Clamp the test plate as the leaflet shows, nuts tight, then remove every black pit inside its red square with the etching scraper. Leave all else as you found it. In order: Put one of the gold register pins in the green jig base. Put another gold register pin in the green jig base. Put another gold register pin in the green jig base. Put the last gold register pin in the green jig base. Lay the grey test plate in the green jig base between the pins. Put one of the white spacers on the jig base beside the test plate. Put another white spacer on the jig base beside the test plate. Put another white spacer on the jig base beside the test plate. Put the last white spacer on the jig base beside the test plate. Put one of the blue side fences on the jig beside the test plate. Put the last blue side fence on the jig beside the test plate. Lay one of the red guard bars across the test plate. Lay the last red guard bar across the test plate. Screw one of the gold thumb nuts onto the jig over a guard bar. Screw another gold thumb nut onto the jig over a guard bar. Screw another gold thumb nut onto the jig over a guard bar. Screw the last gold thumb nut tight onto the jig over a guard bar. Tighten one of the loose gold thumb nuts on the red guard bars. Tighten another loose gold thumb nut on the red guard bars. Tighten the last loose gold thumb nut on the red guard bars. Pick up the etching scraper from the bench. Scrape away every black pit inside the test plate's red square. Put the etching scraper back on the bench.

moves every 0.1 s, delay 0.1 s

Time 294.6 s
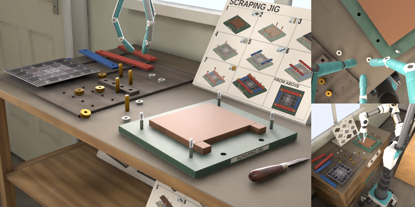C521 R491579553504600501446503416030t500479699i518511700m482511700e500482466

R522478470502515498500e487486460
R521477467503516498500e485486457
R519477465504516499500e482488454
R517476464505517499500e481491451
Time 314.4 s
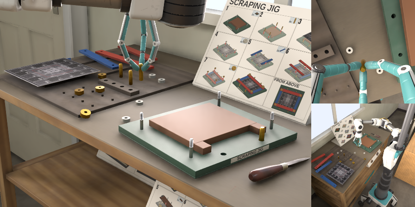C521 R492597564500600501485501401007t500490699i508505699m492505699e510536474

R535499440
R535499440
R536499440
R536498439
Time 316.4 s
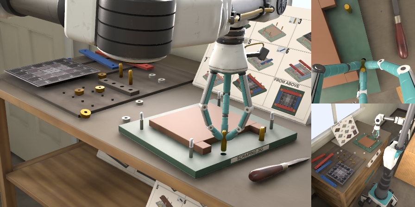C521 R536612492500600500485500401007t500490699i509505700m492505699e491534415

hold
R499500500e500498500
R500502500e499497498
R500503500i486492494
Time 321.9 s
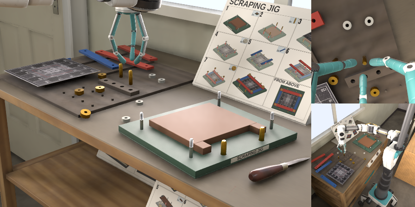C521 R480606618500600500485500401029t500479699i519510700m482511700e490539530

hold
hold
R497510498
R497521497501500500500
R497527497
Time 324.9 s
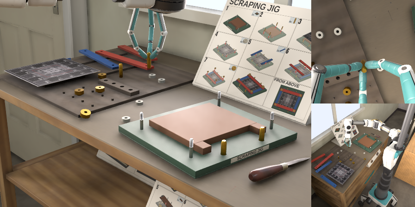C521 R498597594500600501485501401007t500492698i510505699m491505699e504535505

R540499446i489496496m511497496
R539501446
R540503446499500500500
R539509447
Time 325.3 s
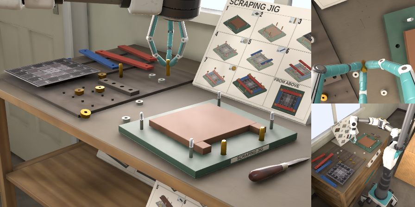C521 R511598577500600501485501401007t500491699i510505699m491505699e509535487

R537515450
R531524458
R523531468
R514531481
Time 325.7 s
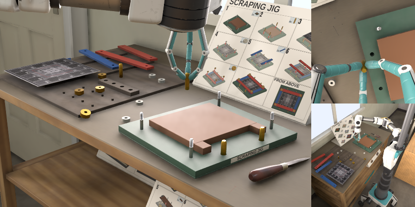C521 R522604562500600501485501401007t500491699i510505699m491505699e509538474

R506527490
R501517497
hold
hold
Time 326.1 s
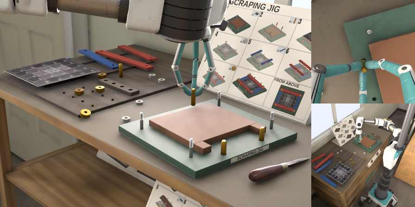C521 R524612559500600500485500401007t500491699i510505699m491505699e509541471

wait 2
R498500500
R498502500t500504499i488496496m512497496
R498503500
R498503500
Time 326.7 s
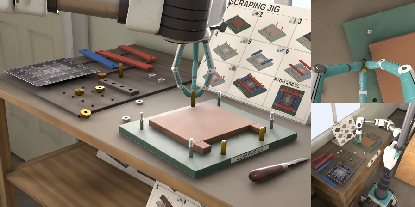C521 R524612559500600500485500401007t500491699i510505699m491505699e509541471

R498503500
R498503500
R499502500
Ri487497495
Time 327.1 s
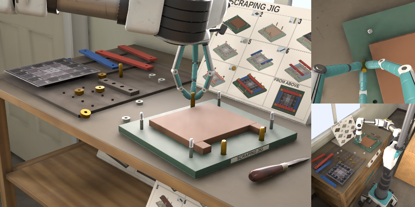C521 R524614559500600500485500401007t500491699i510505699m491505699e509542471

hold
R498499500
hold
hold
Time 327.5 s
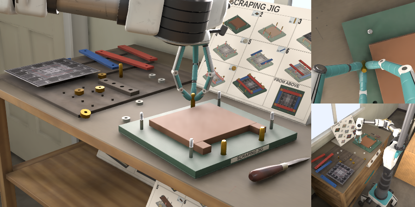C521 R524614559500600500485500401007t500492699i509506699m491505699e509542471

R499504500
R499508500
R499508500
R498505500
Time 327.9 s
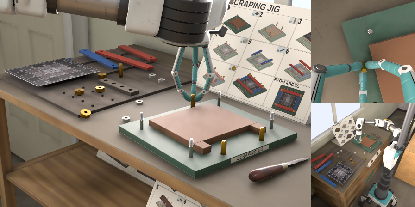C521 R524616559500600500485500401007t500492699i509506699m491505699e509543471

hold
hold
hold
Rt500502499i490497497m510498497
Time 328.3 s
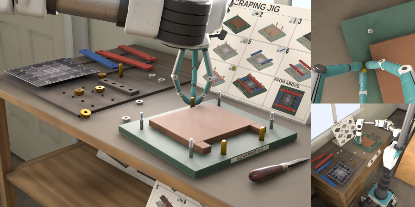C521 R524617559500600500485500401009t500491699i510506699m490506699e509543471

Rt500501500i497499499m503499499
Rt500499500i501500500m499500500
R499496501t500499500i501501500m499501500
R498483501t500498500i501501500m499501500
R496469504t500497500i502501500m498501500
R487461517t500493500i505503500m495503500
R476462533t500491500i507504500m493504500
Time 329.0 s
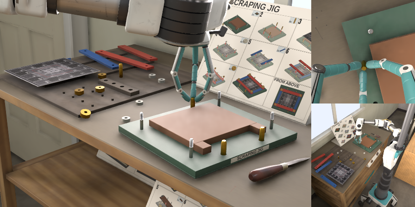C521 R523612560500600501485501401014t500488699i512507699m488507700e509541472

R465472549t500492500i505503500
R460482557
R456491560
R456496561
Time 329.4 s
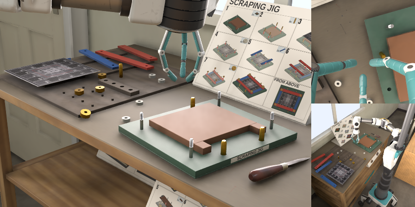C521 R513603575500600500485500401029t500479699i518511700m482511700e508538488

R456498562
R456499562
R455499562
R455499562
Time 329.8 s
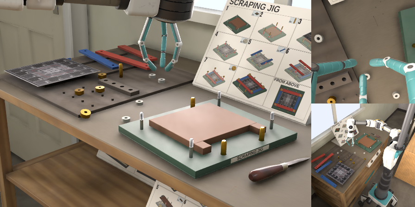C521 R500603595500600500485500401030t500479699i518511700m482511700e502538509

R455499562
R456499562
R456499562
R456499561
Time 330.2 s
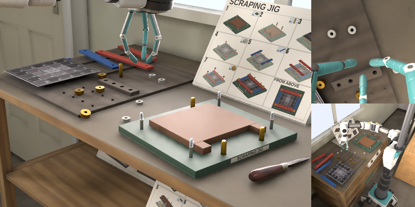C521 R486603615500600500485500401030t500479699i518511700m482511700e492537529

R458499557
R463501550
R473507537
R483513523
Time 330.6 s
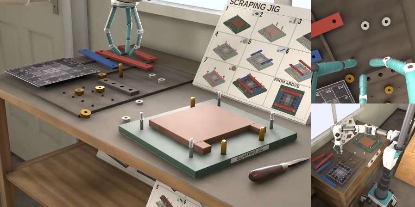C521 R473603633500600500485499401030t500479699i518511700m482511700e477534545

R492513510
R496508503
hold
hold
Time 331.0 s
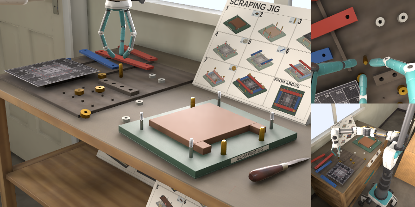C521 R470607637500600500485500401030t500479699i518511700m482511700e474536547

hold
hold
hold
R501509497
R502519496499500500500
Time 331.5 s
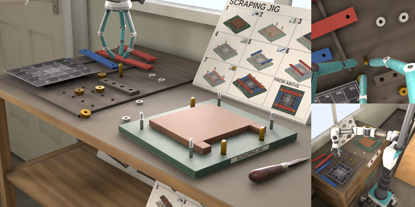C521 R470607637500600500485500401030t500479699i518511700m482511700e474536547

R502525495
R500523497
R499516499
hold
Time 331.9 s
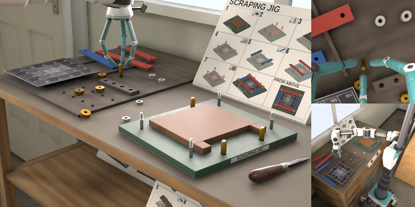C521 R471615636500600499485499401030t500479699i518511700m482511700e474540546

hold
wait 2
Rt500502500i498498500m503498500
Rt500504500i496497500m505497500
Ri496497500
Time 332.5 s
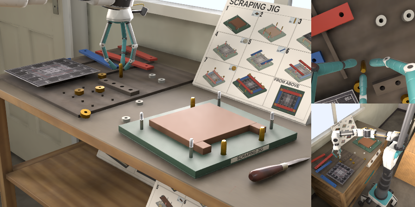C521 R471616636500600500485500401027t500480699i517510700m483510700e474540547

Rt500504500i495498500m505497500
Rt500504500i495498500m505497500
Rt500504500i496498500m505497500
Rt500504500i496497500m505497500
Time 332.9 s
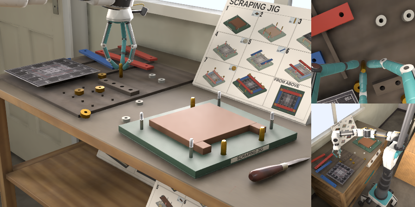C521 R471616636500600500485499401013t500485699i511507700m490506700e474540547

R498496500t500504500i496497500m505497500
R498484500t500499500i499499499m501499499
R499469499500501500500t500503498i494497497m506496497
R501454492500507500500t500508497i489494495m511494495
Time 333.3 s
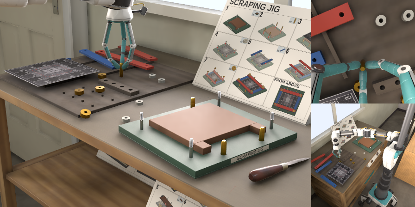C521 R471614636500600499485499401010t500486699i510505700m492504700e475538546

R504448483500514500500t500512496i486492494m514493494
R509455466500522500500
R514469451500527500500t500509497
R517483439500531500500t500509497
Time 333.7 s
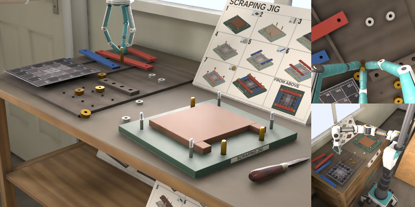C521 R473599630500600500470500405007t500488698i508506699m493504699e484533539

R518492435499532500500
R518497433499532500500e538513442
R519499433499532500500
R519499433499532501500
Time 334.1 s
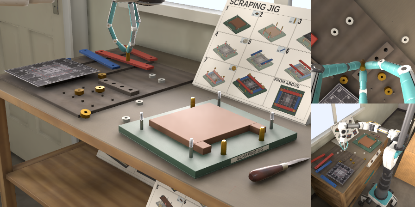C521 R479596609501600501439501421007t500488698i508505699m493504699e498536519

R519499434499532501500
R518498434499532501500
R518499434499532500500
R518499434499532500500t500506499i492493497m508495497
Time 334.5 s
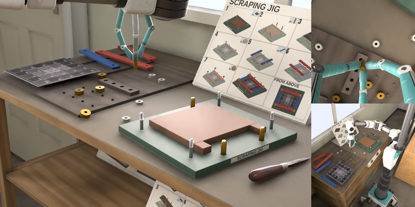C521 R486596588500600501415500448007t500488698i508505699m493504699e506539499

R519499434499532500500
R518501434499532500500t500506498
R518502435499532501500
R518507435499532501500
